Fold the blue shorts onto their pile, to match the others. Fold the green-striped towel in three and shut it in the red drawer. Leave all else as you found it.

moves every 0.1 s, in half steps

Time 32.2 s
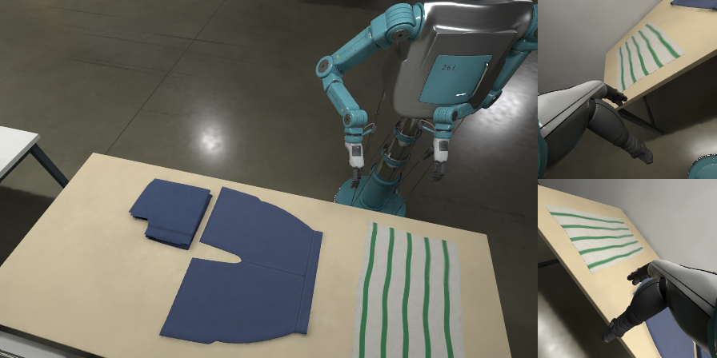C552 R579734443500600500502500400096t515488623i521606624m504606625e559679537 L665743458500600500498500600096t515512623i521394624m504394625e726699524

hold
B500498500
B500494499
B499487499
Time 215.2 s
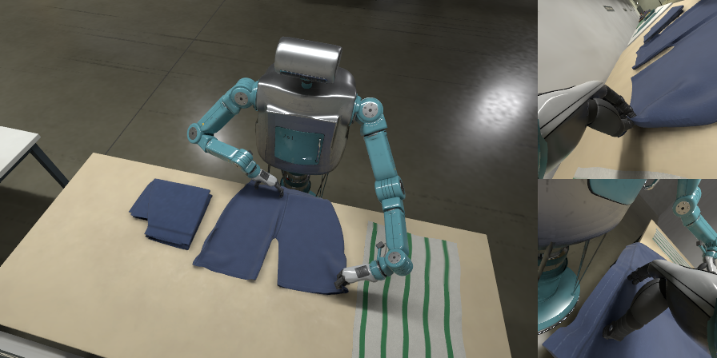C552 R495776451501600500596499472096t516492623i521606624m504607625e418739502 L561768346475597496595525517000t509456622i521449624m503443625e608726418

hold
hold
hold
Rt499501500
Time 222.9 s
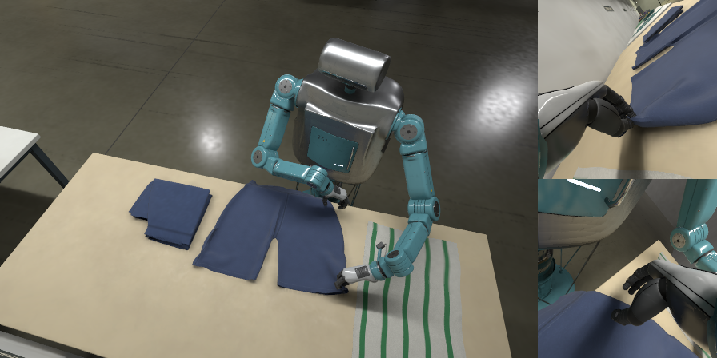C552 R563765427496600500600504497044t515517624i521576625m504577625e492741469 L562768345475597496595525517000t509456622i521449624m503443625e640737404

hold
hold
R504504499500498500500
R509512499500496500500
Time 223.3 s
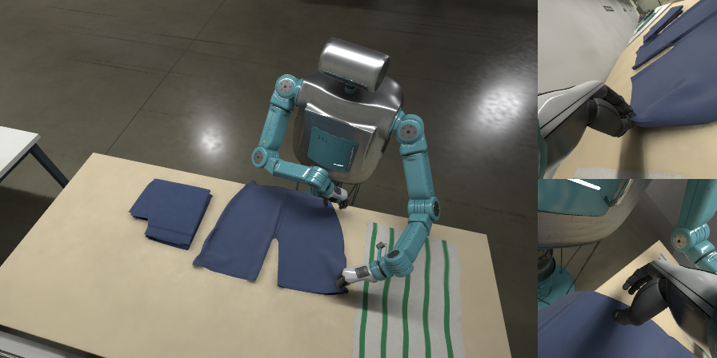C552 R564765427496600500600504497044t515517624i521576625m504577625e492741468 L562768345475597496595525517000t509456622i521449624m503443625e640737404

R512518499500494500500
R513522501500494500500
R510524501500492500500
R506526501500494500500
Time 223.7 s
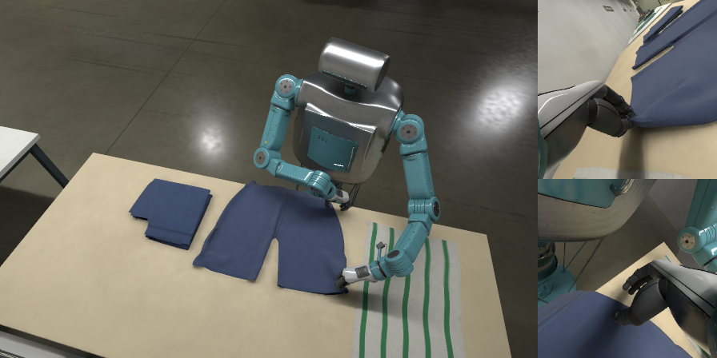C552 R566770426496600500600504503044t515517624i521576625m504577625e494741468 L562768345475597496595525517000t509456622i521449624m503443625e640737404

R503524501499496498500
R500524500
R500522500
R500518500
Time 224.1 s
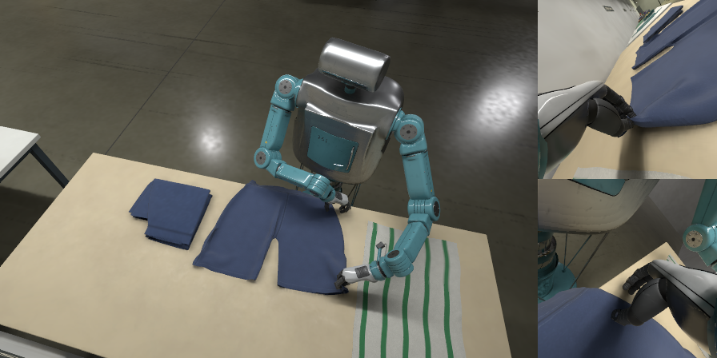C552 R566775427497600500600503504044t515517624i521576625m504577625e494743470 L562768345475597496595525517000t509456622i521449624m503443625e640737404

R500510500
hold
Ri500501500
hold
Ri500501501
hold
Rt500502500i500499500m500498500
R497506499t500505500i500498500m500499500
Rt500511499i500494499m500497500
R496506501499500503500t501521496i499487498m500494499
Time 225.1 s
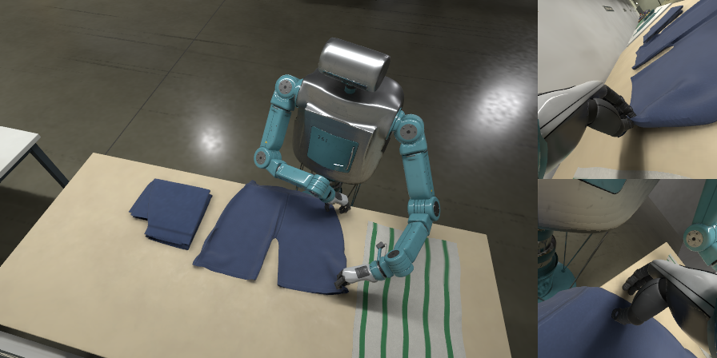C552 R566775426498600500600502504041t515519625i521575625m504575625e494743470 L562768345475597496595525517000t509456622i521449624m503443625e640737404

Rt502522494i499485497m500492498
R497504499501500502500t502522494i500486497m500491498
R497502499t501510497i500492498
Rt500502500i500497499m500496500
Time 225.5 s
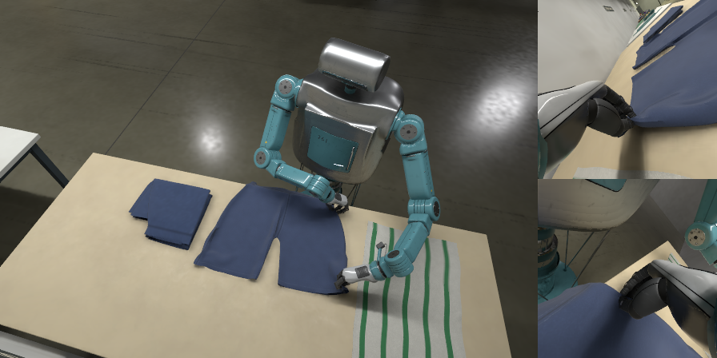C552 R566776426496600500600504504003t517543619i521558622m504565623e494743470 L562768345475597496595525517000t509456622i521449624m503443625e640737404

R498500501499500503500t499498502i500500501m500498501
R498500501t499496502
R497500499499500503500t499498502m500498501
Rt500498501
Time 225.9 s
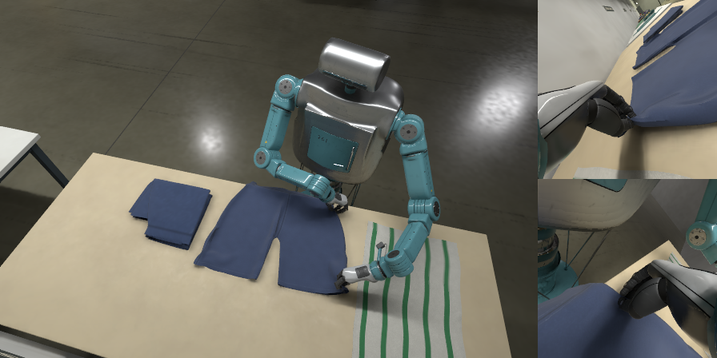C552 R565776427495600500600505504005t516541621i521558623m504563624e494742470 L562768345475597496595525517000t509456622i521449624m503443625e640737404

R497502499499500503500i500499500m500498500
R497502499t500502500i500498500m500498500
R497502499501500504500t500504499i500496499m500497500
Rt501514495i500490497m500494499
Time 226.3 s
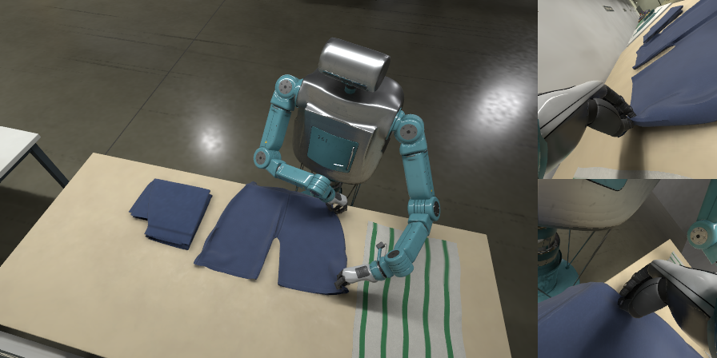C552 R565776426493600500600507504003t516541621i521557623m504561624e494742469 L562768345475597496595525517000t509456622i521449624m503443625e640737404

R497502499501500504500t502521490i499485494m500492497
Rt502521490i499485494m500492497
R497502499501500504500t502521489i499484493
Rt502522489
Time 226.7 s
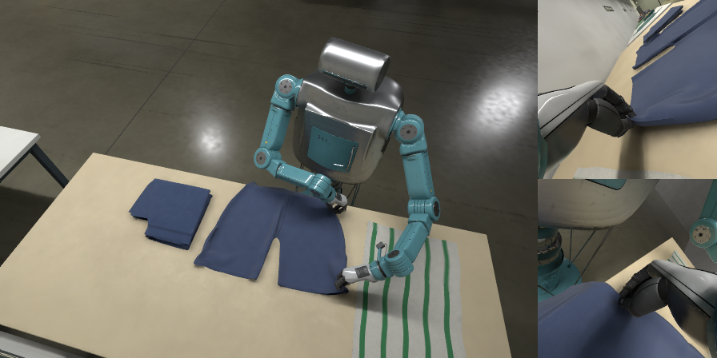C552 R564776426490600500599510504000t516543621i520556624m504557623e494742468 L562768345475597496595525517000t509456622i521449624m503443625e640737404

Ri500483493m501493497
hold
Rt502523489i498483493m501492497
hold
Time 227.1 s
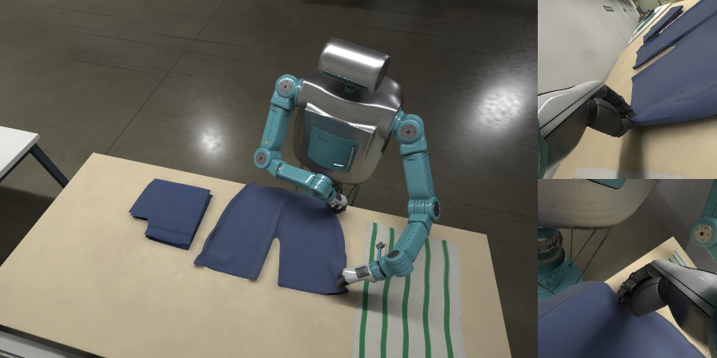C552 R564776426489599500599511504000t516544621i524553624m505556623e494741468 L561768345475597496595525517000t509456622i521449624m503443625e640737404

Rm500493497
R500502500t505523489i499483492m500493497
hold
hold
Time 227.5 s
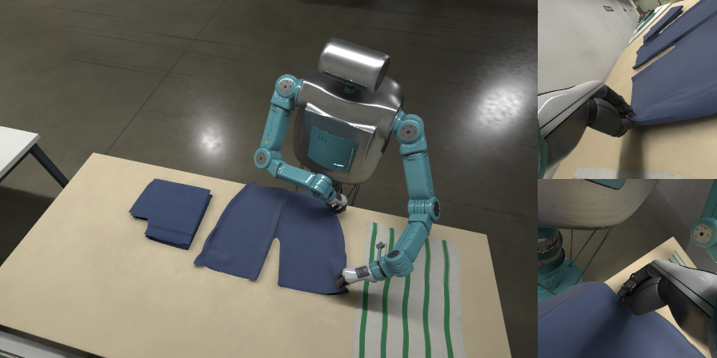C552 R564776426489599500599511504000t516545622i525553624m504556624e494741468 L562768345475597496595525517000t509456622i521449624m503443625e640737404

Ri495484493m501492497
Rt503523488
Ri493487494m500491496
Ri492488494
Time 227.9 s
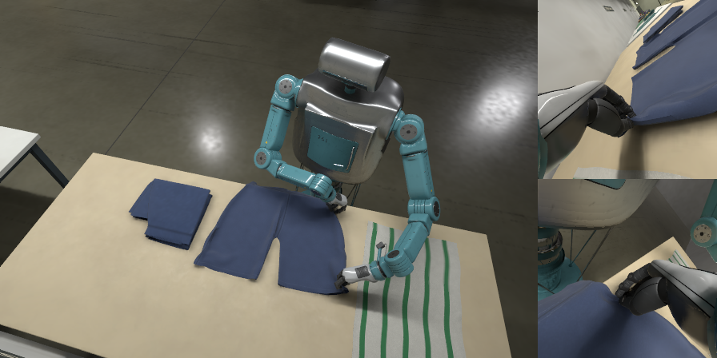C552 R564776426489599500599511504000t515545622i527550623m505555624e494741468 L562768345475597496595525517000t509456622i521449624m503443625e640737404

Rt504524488
Ri495485493
Ri498484492
R500500500i500483492
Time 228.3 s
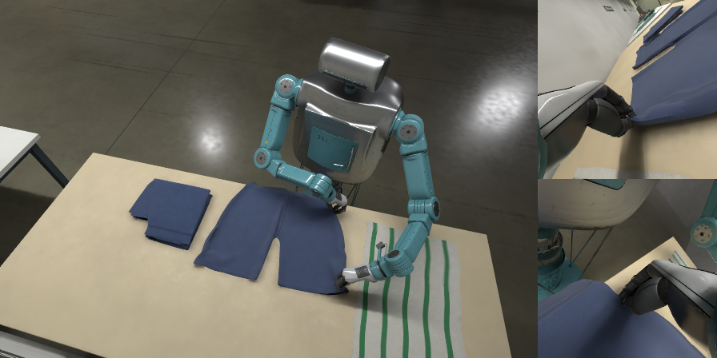C552 R564776426489599500599511504000t513546622i521552624m503555624e494741468 L562768345475597496595525517000t509456622i521449624m503443625e640737404

R498492501t506523488m501491496
R498482501t505524488
R497474499
R497470499m502490496
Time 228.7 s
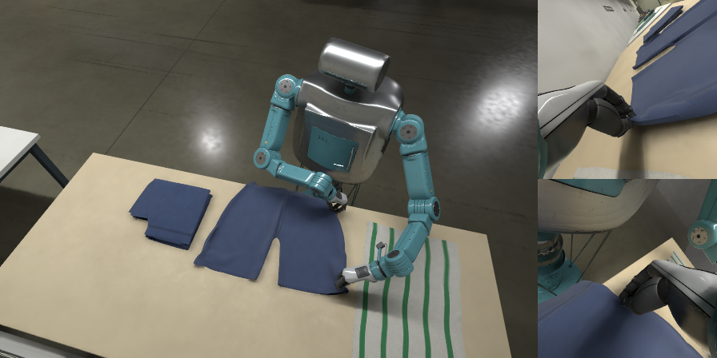C552 R564773427489599500599511504000t511546622i519552624m503555624e494741467 L562768345475597496595525517000t509456622i521449624m503443625e640737404

R498472501
R498480501
Ri501482491
R500496500
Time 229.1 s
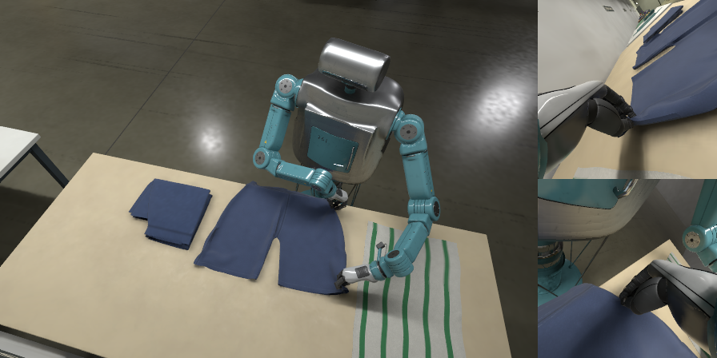C552 R563768427489599500599511504000t512546622i519552624m504556625e493739466 L562768345475597496595525517000t509456622i521449624m503443625e640737404

hold
hold
hold
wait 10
R497480502498500494500 L499468498498500497500
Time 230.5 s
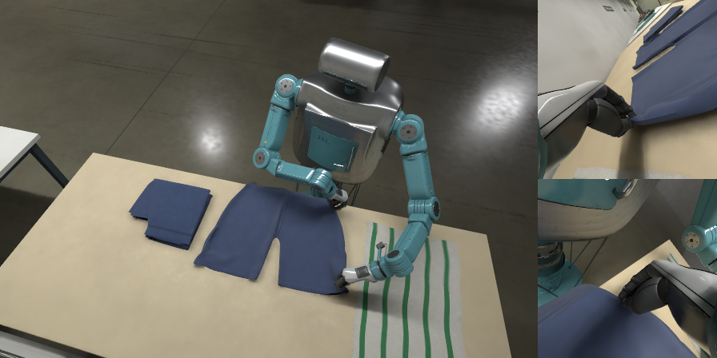C552 R563768427489599500599511504000t512546622i520552624m504556625e493739466 L562768345475597496595525517000t509456622i521449624m503443625e640737404

R492458503496500491500 L496436498498500494500
R486448505496500491500 L488424501498500494500
R482452505498500494500e488494501 L481430503499500496500
R479454505499500496500e486492500 L475432502499500496500
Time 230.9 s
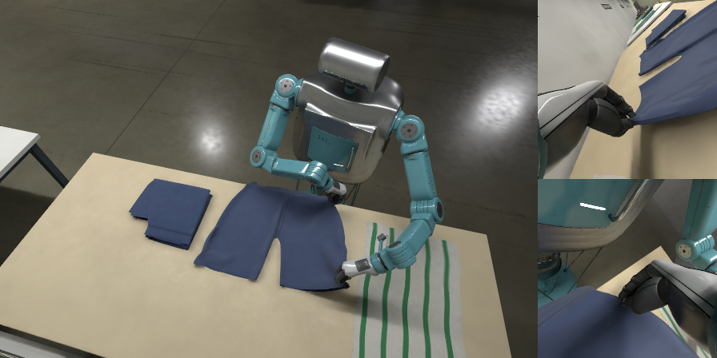C552 R560758428496600498600504504000t512546622i520552624m504556625e490738466 L559753345479598494596521517000t509456622i521449624m503443625e639732399

R477454506501500494500e472482495 L470434506499500496500
R471454507499500496500e459472494 L464438507498500497500
R468458507499500496500e460476498 L461438507498500497500
R467460508498500494500e466482504 L458440509499500496500
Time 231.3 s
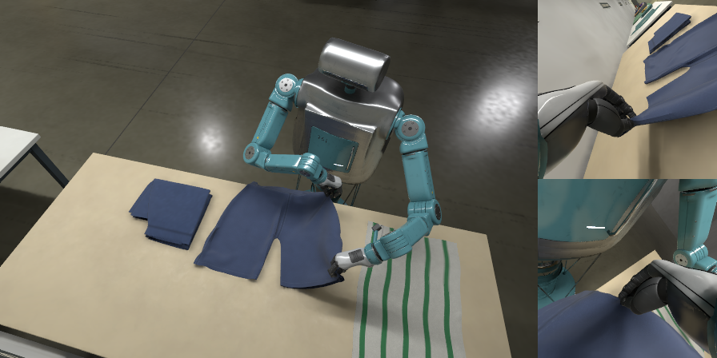C552 R555748429500600497600500504000t512546622i520552624m504556625e483734466 L551740347483598493597518516000t509456622i521449624m503443625e633727394

R465460509498500494500e460478505 L453442510499500496500
R463462510499500496500e454470507 L449446510499500496500
R461464510501500494500e457472512 L446448510499500496500
R458466509501500494500e463482517 L445452511499500496500
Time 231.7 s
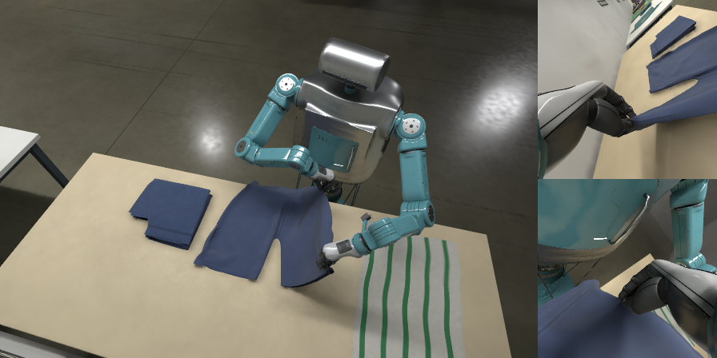C552 R547740431504600496600496504000t512546622i520552624m504556625e475728467 L541728349486599493597515517000t509456622i521449624m503443625e623721389

R455468511499500496500 L443454512498500497500
R453472512499500496500 L440458514498500497500
R453474512498500494500 L435460515498500497500
R450476512498500494500 L432464514498500497500
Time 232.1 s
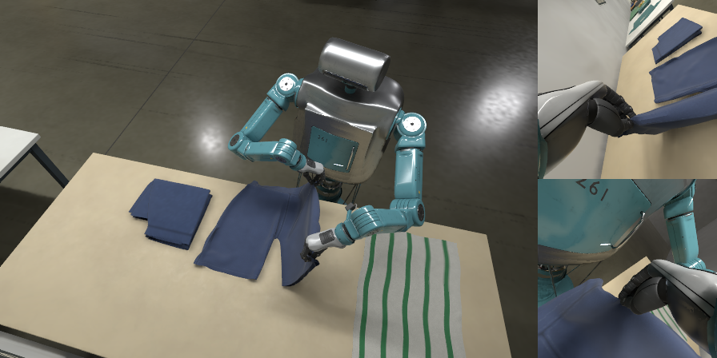C552 R537734434508600495600492504000t512546622i520552624m504556625e468726473 L528720352489599492598512516000t509456622i521449624m503443625e611714386

R448478513499500496500 L432468514499500496500
R448482513499500496500 L431472515499500496500
R448484513499500496500 L429474516498500497500
R446488513499500496500 L426478516498500497500
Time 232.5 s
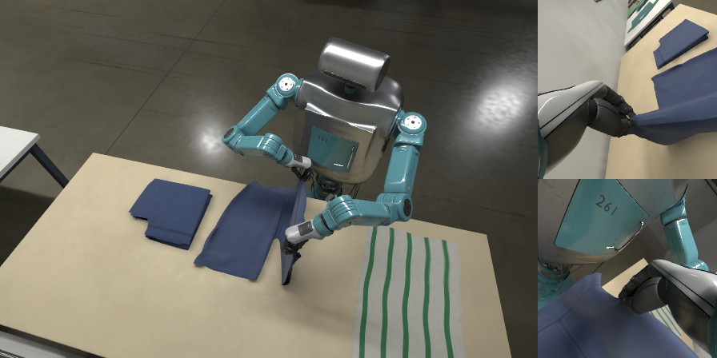C552 R526730436511599494599489504000t512546622i520551624m504556625e461724480 L513714355492599491598509516000t509456622i521449624m503443625e597706387

R448490513499500496500 L431482515498500497500
R468494510 L456490510
R488498503
hold
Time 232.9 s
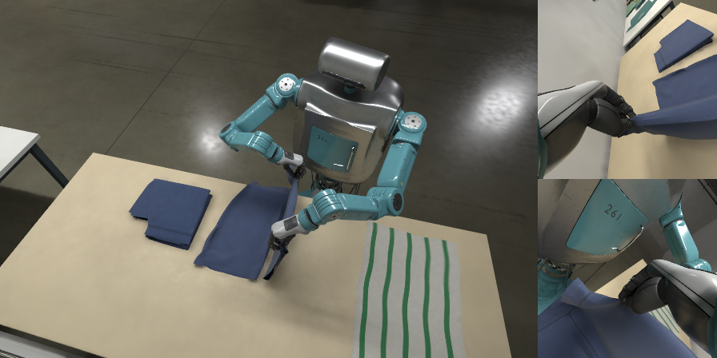C552 R520729438513599494599487504000t512545622i520551624m504556625e457724485 L505712357494599491598508516000t509456622i521449624m503443625e589701389

R502500499
hold
hold
L500498500
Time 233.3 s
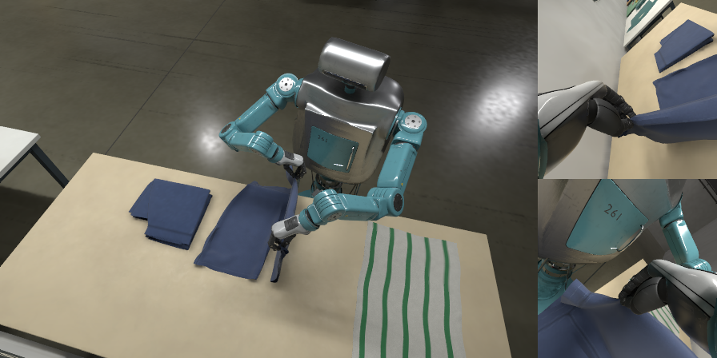C552 R520729438513599494599487504000t512545622i520551624m504556625e457724485 L505712357493599490598508516000t509456622i521449624m503443625e589701389

hold
hold
hold
hold
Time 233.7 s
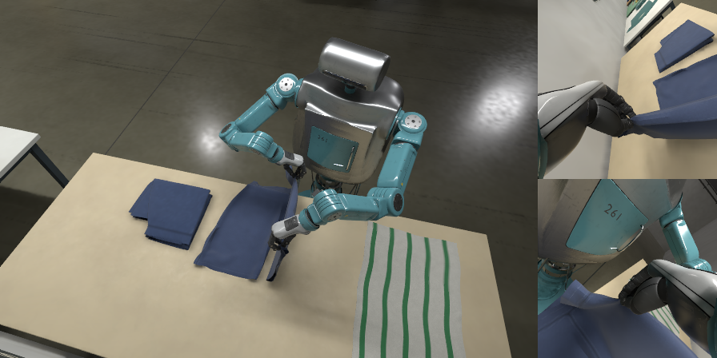C552 R520729438513599494599487504000t512545622i520551624m504556625e457724485 L505712357493599490598508516000t509456622i521449624m503443625e589701389

hold
hold
hold
hold
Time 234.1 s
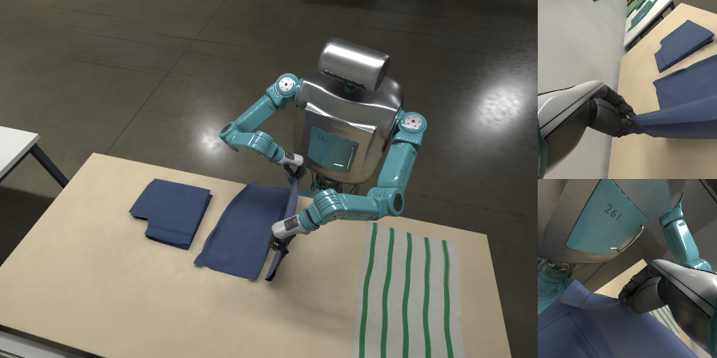C552 R520729438513599494599487504000t512545622i520551624m504556625e457724485 L505712357493599490598508516000t509456622i521449624m503443625e589701389

R502500499 L503500501 B500499500
R506500498 L506500498 B501498499
R509500499 L508500497 B501497499
R509500499 L511500498 B501496499
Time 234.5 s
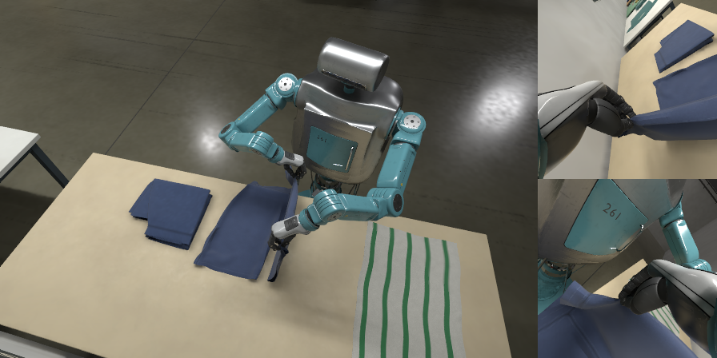C552 R521729437513599494599487504000t512545622i520551624m504556625e457724484 L505712357493599490598508516000t509456622i521449624m503443625e589702388

R511500498 L515498497 B502495499
R512498497 L517498496500498500500 B502495498
R515500494502498499500 L517502493 B502494498
R518500495 L521502495 B503493498
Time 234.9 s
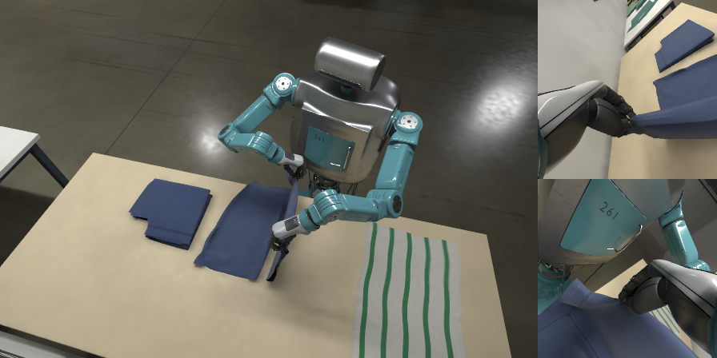C552 R521729437513599494599487504000t512545622i520551624m504556625e456724483 L506712357493599490598508516000t509456622i521449624m503443625e589703388

R521500495 L524498496 B503492497
R521500495 L524498493502498499500 B503491497
R524500496499498498500 L527500493 B503490497
R525500495 L530500494 B504489497
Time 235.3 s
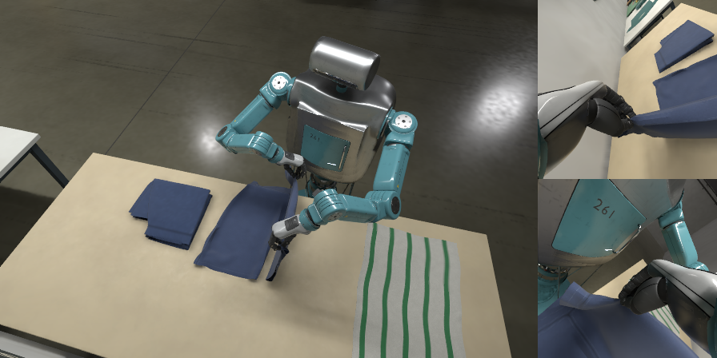C552 R521729438514599494599487504000t512545622i520551624m504556625e454724482 L506712357493599491598508516000t509456622i521449624m503443625e588704387

R527500493 L531500493500498500500 B504489497
R529500492 L532500490 B504488496
R531498493500498500500 L535500490 B504487496
R531498492 L536500492500498500500 B505487496
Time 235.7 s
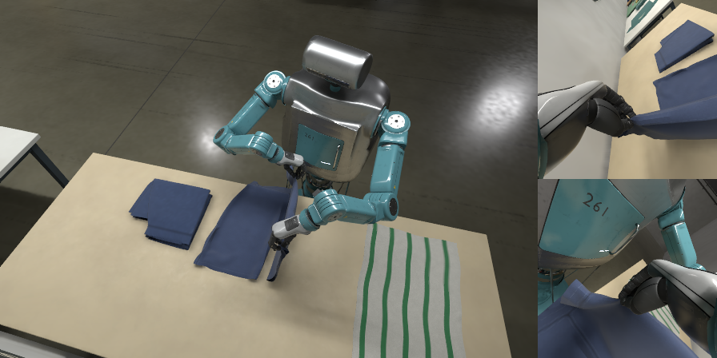C552 R521729438513599494599487504000t512545622i520551624m504556625e452725480 L506712357493599491598508516000t509456622i521449624m503443625e586706387

R531500492500498500500 L539500492 B505487496
R535502490 L541500488 B505486496
R536500491500498500500 L542498490500498500500 B505485496
R536498491 L540498491 B505485495
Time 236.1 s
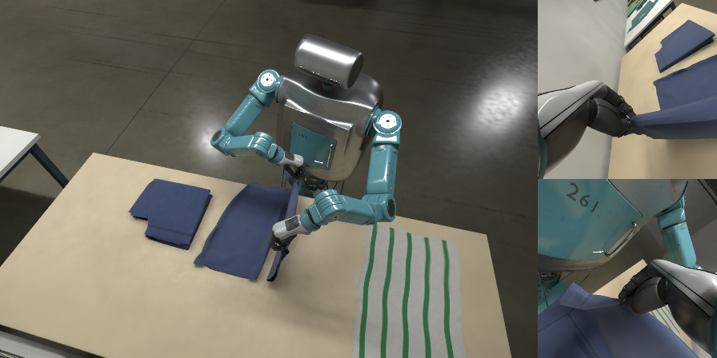C552 R520729437513599494599487504000t512545622i520551624m504556625e449725477 L506712357493599490598509517000t509456622i521449624m503443625e585708387

R536498491500498500500 L542500489502498499500 B506485495
R538500491 L544500490502498499500 B506485495
R538500491499498498500 L544500489500498500500 B506484495
R538500491499498498500 L544500489499498498500 B505484495
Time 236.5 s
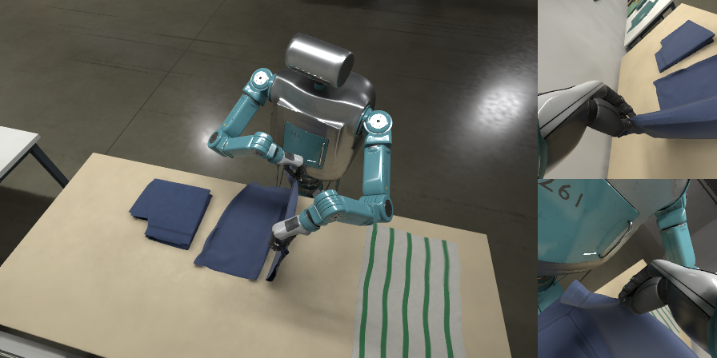C552 R520729437513599494599487504000t512546622i520551624m504556625e447724475 L506712357493599491598509516000t509456622i521449624m503443625e583710387

R538500491 L544500489499498498500 B505484496
R540500490500498500500 L547500489500498500500 B506484495
R540500490 L547498489 B506484495
R538500491500498500500 L544500489502498499500 B506484495
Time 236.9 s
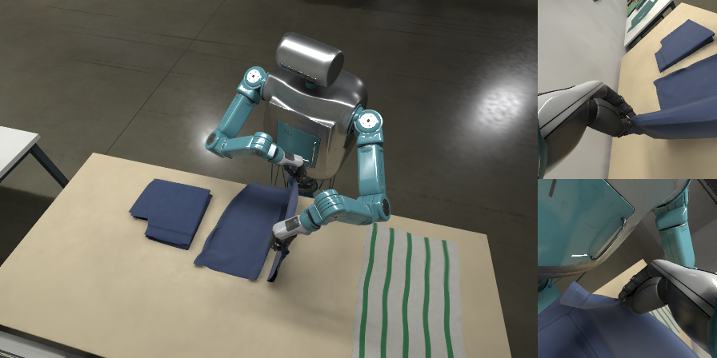C552 R520729437513599494599487504000t512546622i520551624m504556625e444724473 L506712357493599490598508516000t509456622i521449624m503443625e582711388

R539500492 L545500490502498499500 B506483495
R541498491499498498500 L545500490500498500500 B506484495
R538498490499496498500 L543500489500498500500 B505484495
R538500490 L544500488 B505485496
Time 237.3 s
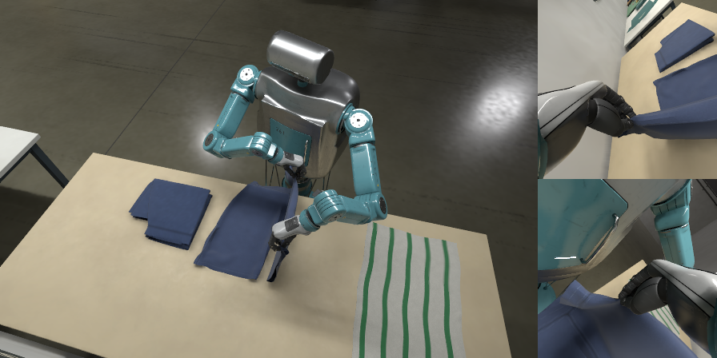C552 R520729437514599494599487505000t512546622i520551624m504556625e442723471 L506712356493599491598508516000t509456622i521449624m503443625e580712390

R537500491 L544498491500498500500 B505485496
R535500492500498500500 L541500490500496500500 B506485495
R535500492 L541500490 B505485495
R535500492 L539500491 B505486496
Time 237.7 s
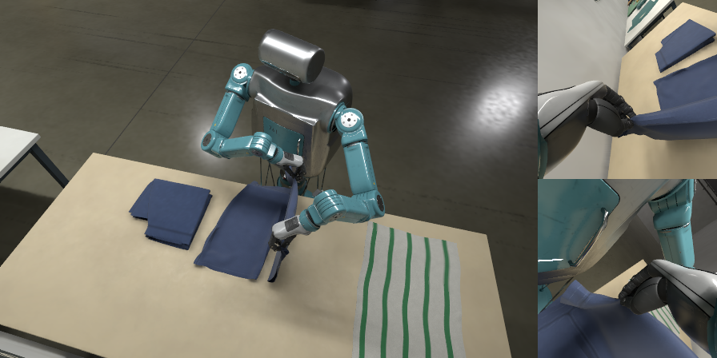C552 R520729437513599494599487504000t512546622i520551624m504556625e441722471 L506712357493599491598508517000t509456622i521449624m503443625e579712392

R533500493500498500500 L539498491 B505487496
R532500492 L536498491502498499500 B505487496
R529500491 L534500490 B504488496
R527498495 L530500493500498500500 B504488497
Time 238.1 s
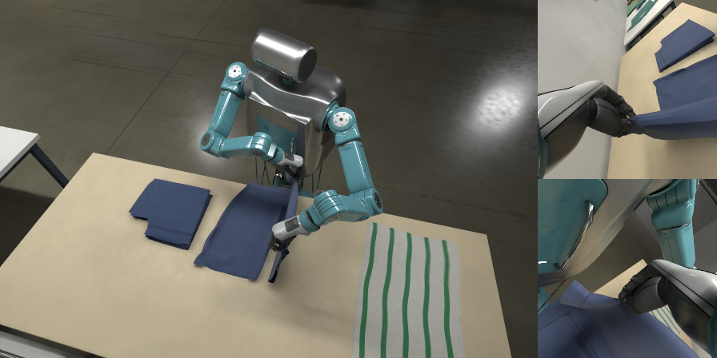C552 R520729437513599494599487504000t512546622i520551624m504556625e440721470 L506712356494599491598508517000t509456622i521449624m503443625e577712393

R527498495500498500500 L532500494 B504489497
R526500494 L529500494500498500500 B504490497
R523500493499498498500 L526500494 B503491497
R520500496 L525500495 B503491497
